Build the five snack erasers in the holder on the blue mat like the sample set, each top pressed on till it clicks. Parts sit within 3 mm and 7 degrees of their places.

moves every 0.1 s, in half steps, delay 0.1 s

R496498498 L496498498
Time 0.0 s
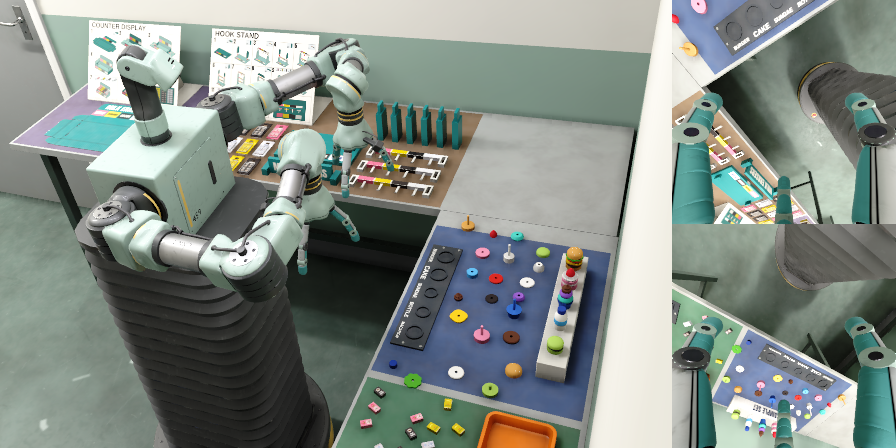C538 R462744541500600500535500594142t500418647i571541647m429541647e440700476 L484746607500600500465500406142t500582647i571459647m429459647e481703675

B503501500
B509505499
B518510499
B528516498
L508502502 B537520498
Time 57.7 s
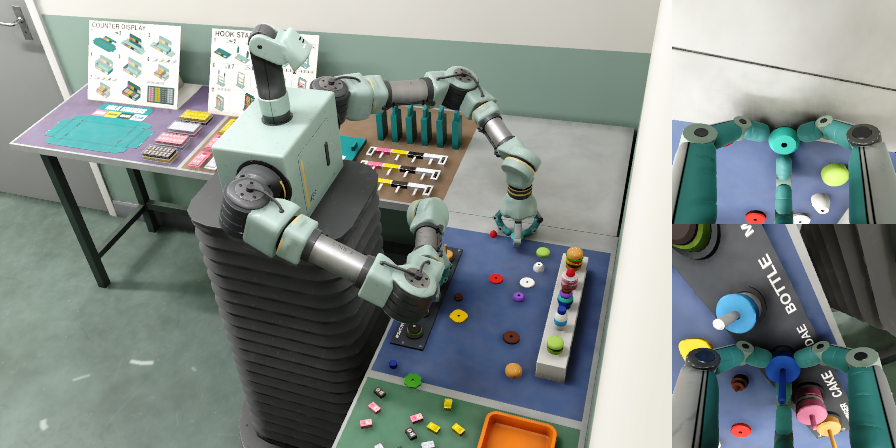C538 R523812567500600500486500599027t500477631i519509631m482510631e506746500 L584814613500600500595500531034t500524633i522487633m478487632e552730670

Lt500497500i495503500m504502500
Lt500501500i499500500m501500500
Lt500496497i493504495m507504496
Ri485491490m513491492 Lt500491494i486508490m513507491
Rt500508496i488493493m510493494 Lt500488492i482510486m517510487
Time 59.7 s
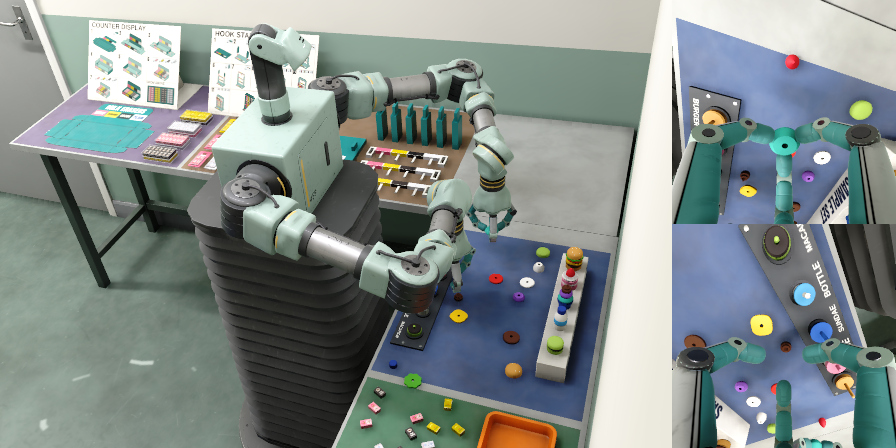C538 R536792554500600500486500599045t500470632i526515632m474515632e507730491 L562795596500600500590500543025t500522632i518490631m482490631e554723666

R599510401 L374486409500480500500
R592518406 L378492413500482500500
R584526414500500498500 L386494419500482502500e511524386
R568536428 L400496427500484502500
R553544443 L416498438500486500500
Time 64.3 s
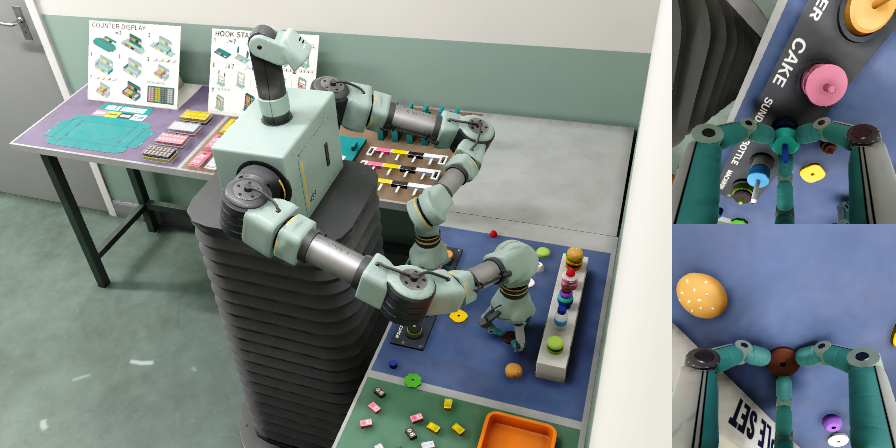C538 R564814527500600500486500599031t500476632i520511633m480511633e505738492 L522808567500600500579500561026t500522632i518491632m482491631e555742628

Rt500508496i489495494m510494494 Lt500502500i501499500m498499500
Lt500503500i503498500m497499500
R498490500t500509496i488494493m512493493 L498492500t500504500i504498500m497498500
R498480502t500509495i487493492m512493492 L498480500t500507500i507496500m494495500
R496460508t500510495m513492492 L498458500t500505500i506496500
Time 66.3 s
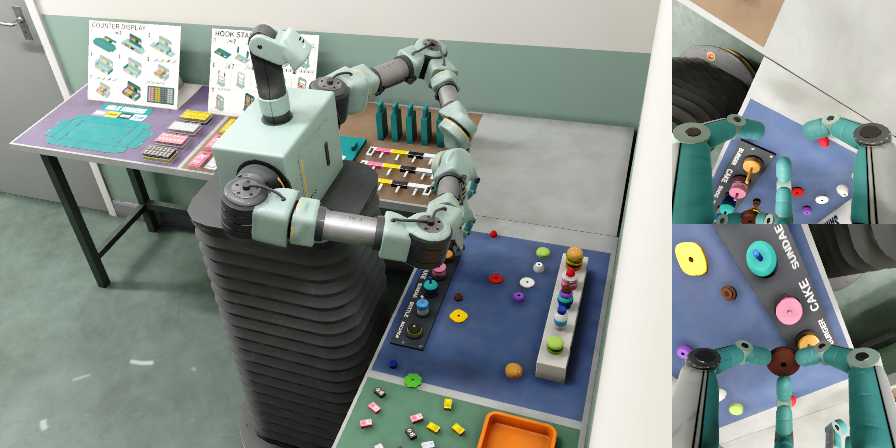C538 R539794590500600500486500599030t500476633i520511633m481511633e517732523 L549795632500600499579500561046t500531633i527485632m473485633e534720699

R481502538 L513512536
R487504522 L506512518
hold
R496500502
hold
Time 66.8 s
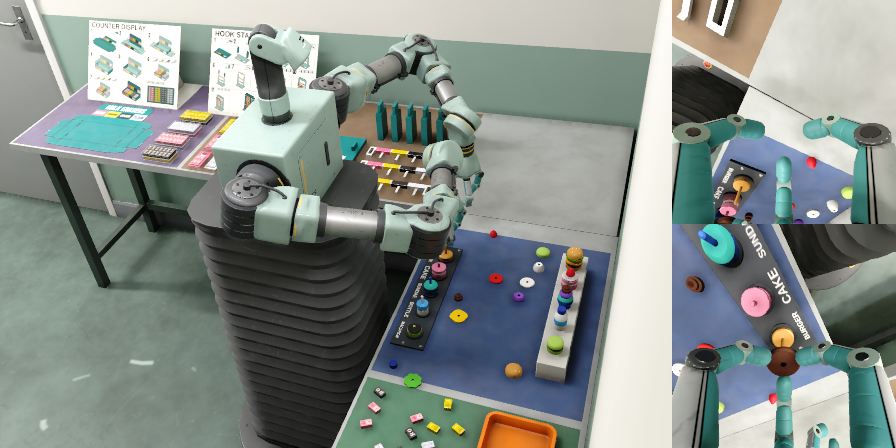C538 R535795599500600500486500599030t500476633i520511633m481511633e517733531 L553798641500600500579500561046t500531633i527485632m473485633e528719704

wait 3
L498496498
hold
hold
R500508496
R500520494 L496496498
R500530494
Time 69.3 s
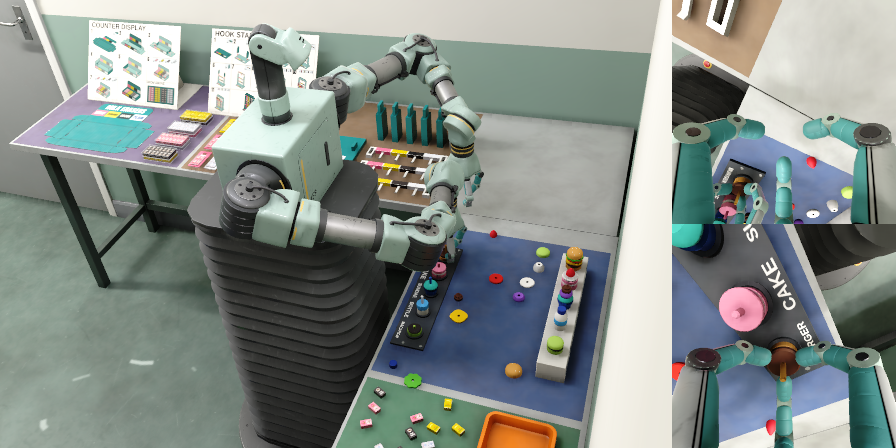C538 R536809598500600500486500599030t500476633i520511633m481511633e515742532 L552798641500600500579500561046t500531633i527485632m473485633e529719704

R498498498500498500500t500500499i499500500m501500500
Rt500498500i501501500m499501500
R498498498500500500500t500497500i503502500m497502500
R496492498t500496500i504502500m496502500
R496482498t500494500i506504500m494503500
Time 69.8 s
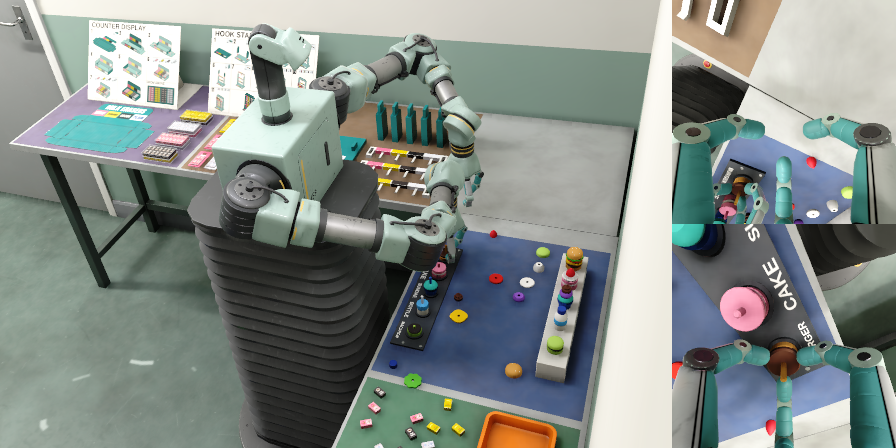C538 R536809598500600500486500599035t500474633i522512633m479513633e515742532 L552798641500600500579500561046t500531633i527485632m473485633e529719704

R496466492500496500500
R499454478500488500500
R499448450500470500500m498501500
R500452422500452500500
R499462396500436500500 L498498498
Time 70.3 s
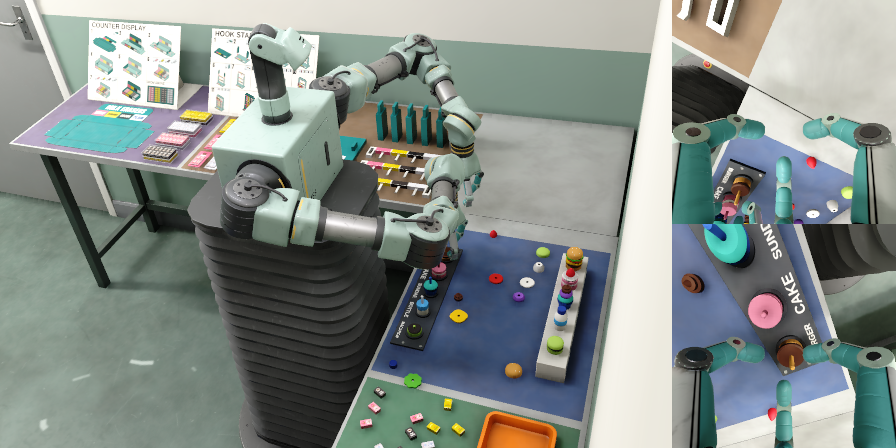C538 R536801593500600500475500597046t500468633i527516633m474515633e516737527 L552798641500600500579500561046t500531633i527485632m473485633e529719704

R499476380500426500500t500501500
R499486372500422500500
R499496372500420500500
R499502378500424500500
R499510386500428500500
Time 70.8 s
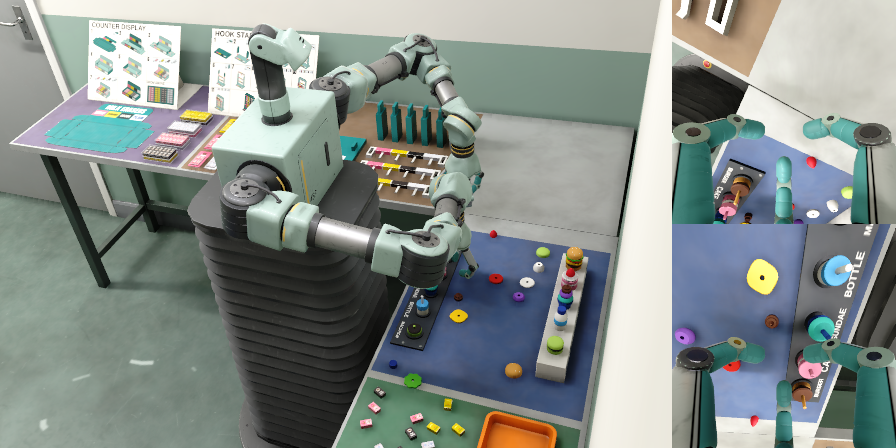C538 R536798567500600500427500568046t500469633i527516633m473516633e513727504 L553798641500600500579500561046t500531633i527485632m473485633e529719704

R499518402500438500500
R498528418498448500500
R498534442498462500500
R499536462498476500500
R498530482
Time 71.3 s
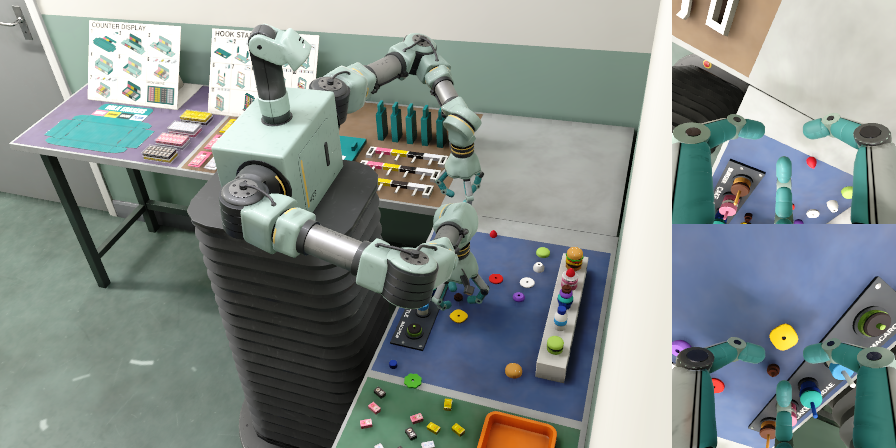C538 R536803548500600500405500532046t500469633i527516633m473516633e506724488 L553798641500600500579500561046t500531633i527485632m473485633e528719704

R498520492500496500500
R496508498
hold
hold
R498510500
R500522502
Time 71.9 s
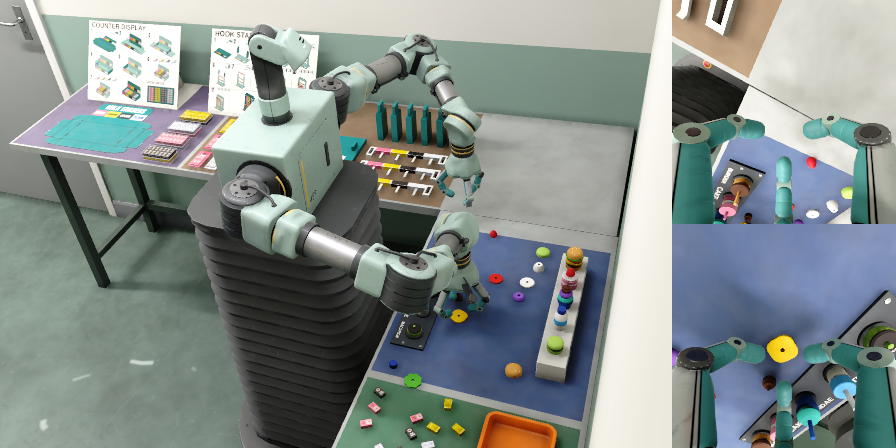C538 R536807546500600500404500529046t500469633i527516633m473516633e505726487 L553798641500600500579500561046t500531633i527485632m473485633e528719704

R500532502
R498532500
R498524498
R496516498
R498508500
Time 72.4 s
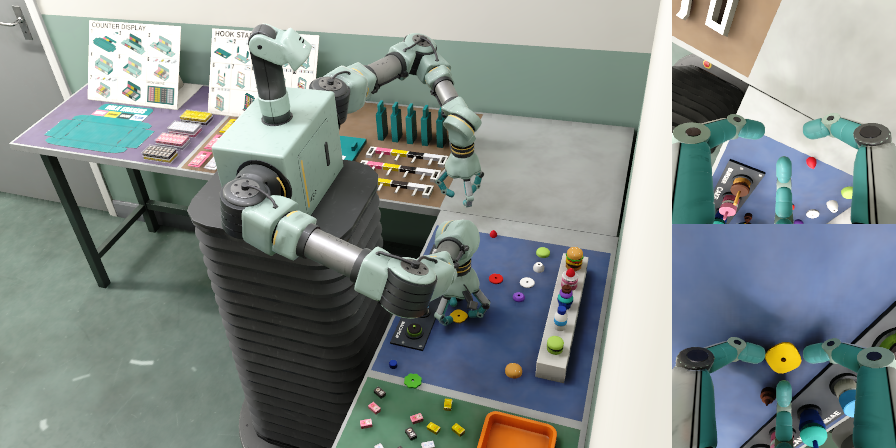C538 R537813546500600500404500529046t500469633i527516633m473516633e505730488 L553798641500600500579500561046t500531633i527485632m473485633e529719704

hold
R498498500
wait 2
Rt500503500i495497500m505497500
hold
Rm505497500
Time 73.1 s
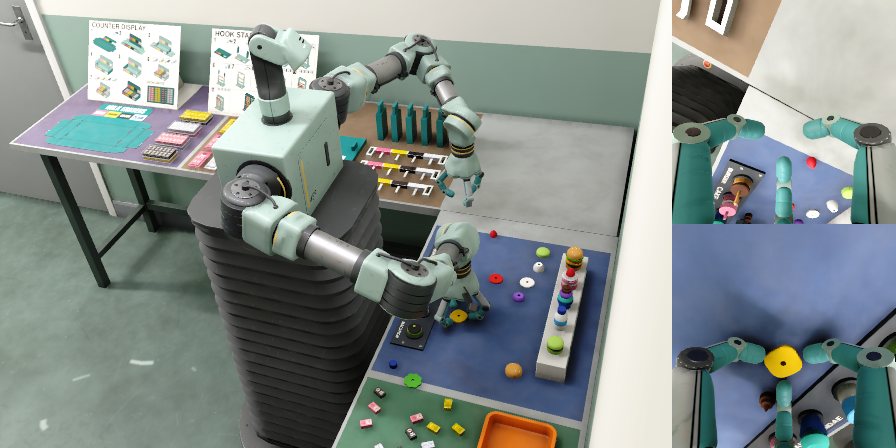C538 R537814547500600500404500530044t500470633i526515633m474515633e505731488 L553798641500600500579500561046t500531633i527485632m473485633e529719704

Rt500506500i495497500m505497500
Ri495497500m505497500
Ri495497500m505497500
Rt500501499i496497498m504498498
Rt500502497i495497496m505497496
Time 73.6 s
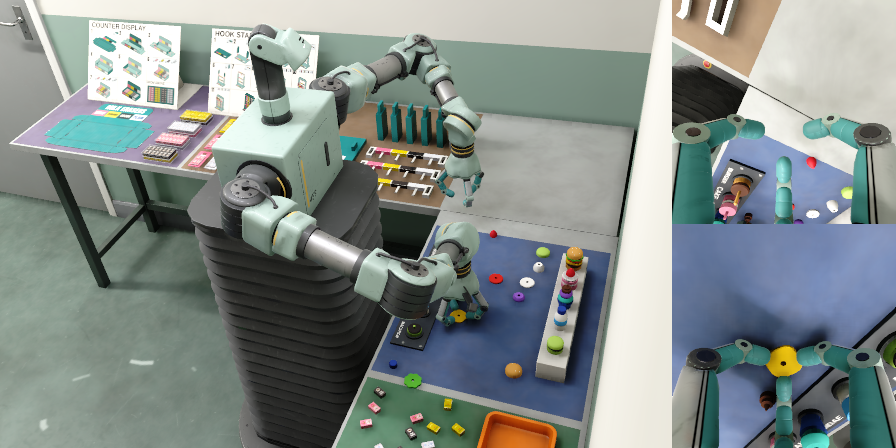C538 R537814547500600500404500530032t500475633i520512634m480511634e505731488 L553798641500600500579500561046t500531633i527485632m473485633e529719704

Rt500503497
Rm506497496
Rt500504498i494497497
Rt500505497i493496496m507497496
Rm508496496
Rt500506497i492495495m509496495
hold
Rt500507496i490494494m510495494
R498494500 L502494492t500497500i496502500m504502500
R498488500t500508496i489493493m511494493 L508490482
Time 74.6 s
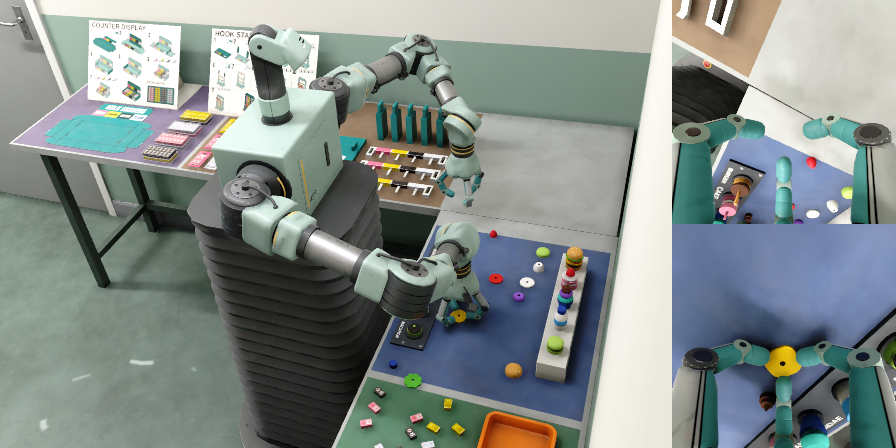C538 R537814547500600500404500530032t500474632i520511633m480511633e505731488 L553798641500600500579500561046t500531633i527485632m473485633e529719704

R498472500t500509496i488493493m512493493 L521488463t500496500m504502500
R498456504500504500500t500509495i488493492m513493492 L533488445500502500500t500495499i496502499m504502498
R498440518500512500500t500510495i487492492 L548492421500504500500t500498500i499501500m501501500
R495428540500524500500t500511494i486492491m514492490 L561496404500506500500t500497499i495503498m505503498
R494428570500540500500 L569498390t500501501i501500501m499500501
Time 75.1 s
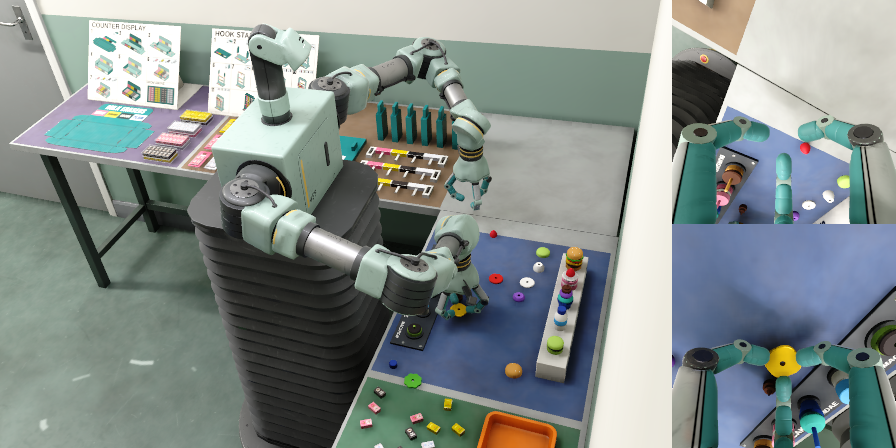C538 R537808548500600500405500532032t500474632i520511633m480511633e506727488 L558797632500600500580500561034t500525632i522487632m478487632e536720697

R493436598500556500500t500512494i485491490m516491490 L573498384500504500500i501499501
R493452618500568500500 L575500382500504500500t500502500e571508374
R495466626500574500500t500513493i484490489m517491488 L575504380500506498500
R493480626502574500500 L573508382500506498500
R493486620502572500500t500513492i483489488m518490487 L569512388500506498500
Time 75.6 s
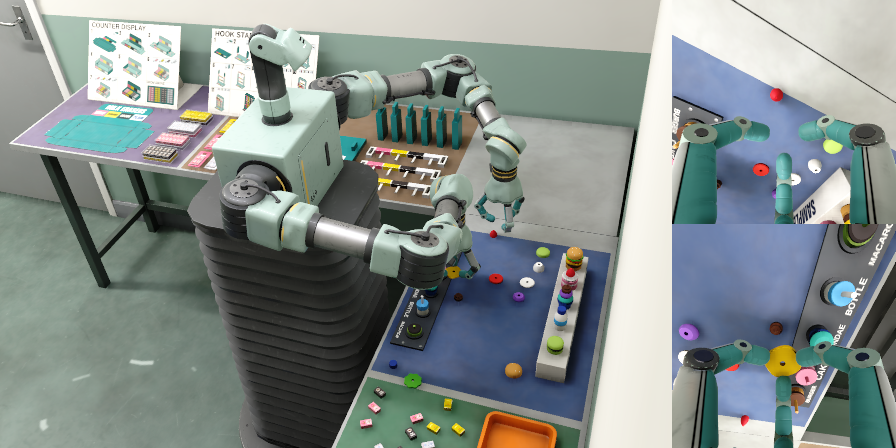C538 R536796569500600500426500568031t500475633i520512633m480511633e514725503 L575798607499600500582500558036t500526632i522487633m478487633e552723671

R493492610502566500500 L563514402
R493494596500558498500 L552518415500504498500
R494498578500546498500 L540524435
R494500562500536498500 L527528453
R497502544500526500500 L515528472
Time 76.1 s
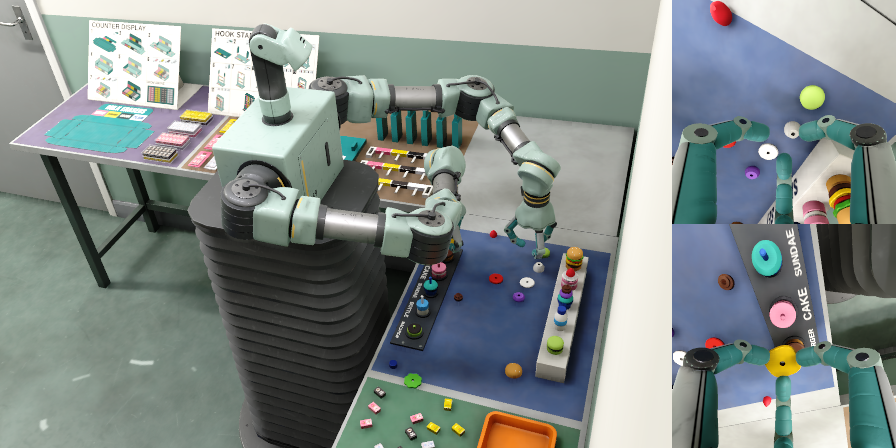C538 R535794592500600500467500594031t500474633i520511632m480511633e518730525 L589802585499600500584500555036t500526632i522487633m478487633e559726647

R497502528502518500500 L506522484
R498502514 L500512494
L498504498
hold
hold
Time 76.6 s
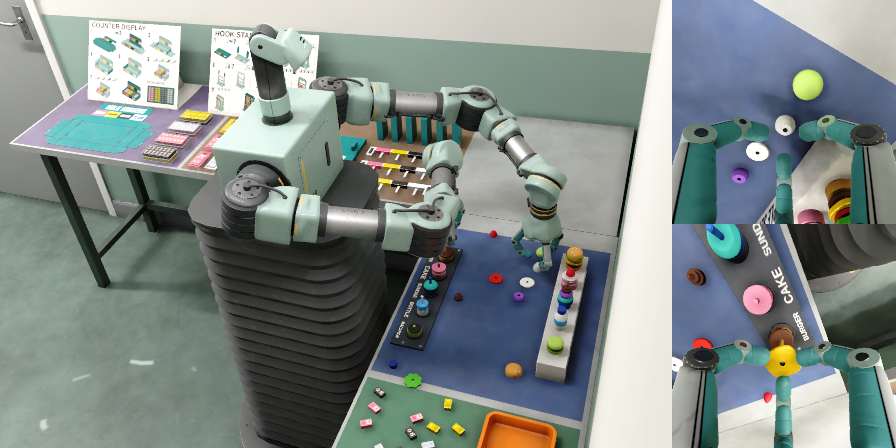C538 R535795599500600500479500598031t500474633i520511632m480511633e518732531 L591807582500600500584500555036t500526632i522487633m478487633e559729641

R500510496500512500500 L496508500
R500522496500522500500 L496520502
R500532496500522500500 L498532502
R498532498 L498532500
R498526498 L498526500
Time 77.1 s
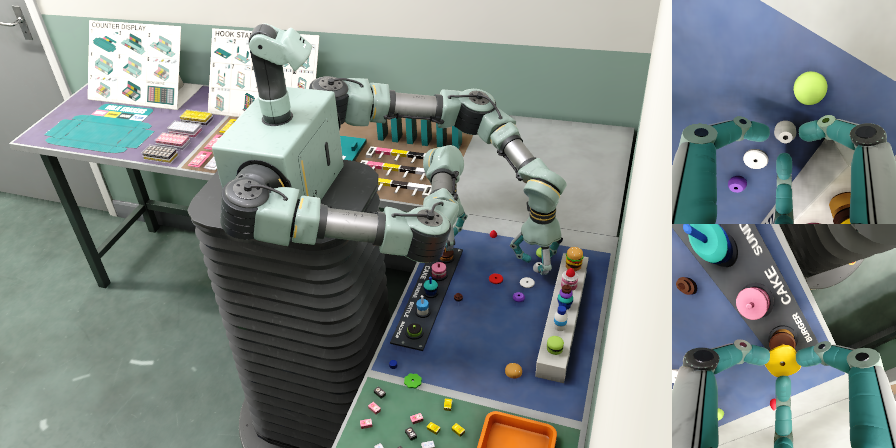C538 R536799598500600500490500599031t500474633i520511632m480511633e517735531 L591811582500600500584500555036t500526632i522487633m478487633e558731641

R498518498 L496516498
L498506500
hold
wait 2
R496504500 Lt500494500i496503500m505502500
R496512500
